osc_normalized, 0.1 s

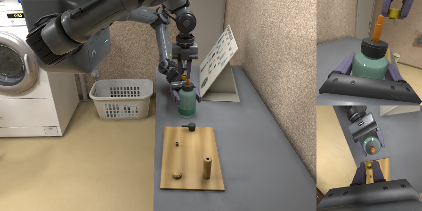R 402 39 1000, 0 0 -100, 99 12 0, 22. L 423 58 881, 39 -92 -6, -92 -39 0, 79. Base. Camera 486 -965 1454, -16 85 -51, 98 17 -2

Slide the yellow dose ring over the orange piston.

[0.018, 0.063, 0.011, 0.000, 0.000, 0.000, 0.60, 0.000, 0.000, 0.000, 0.000, 0.000, 0.000, -0.47, 0.000, 0.000, 0.000]
